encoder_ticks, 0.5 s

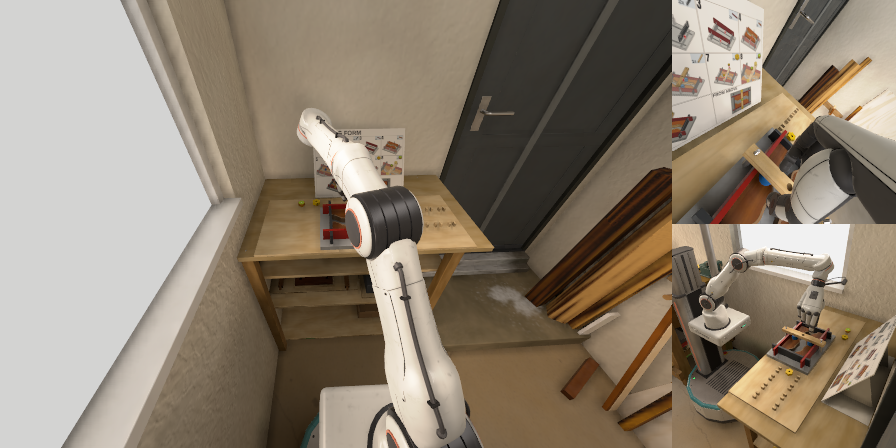R joints -17 36 56 -74 113 58, 727 61 134, -3 0 -100, 19 -98 0, 21, tips 22 36 176, 22 96 178, 10 62 94, -15 59 84, -31 58 76. Torso joints 406. Camera 26 153 601, 76 -3 -65, -4 -100 0
1858,2462,2689,1211,3333,2712,21,22,36,176,22,96,178,10,62,94,-15,59,84,-31,58,76,406

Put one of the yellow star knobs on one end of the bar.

1823,2513,2608,1282,3189,2607,24,22,35,176,22,98,178,9,62,104,-15,57,93,-30,56,82,406
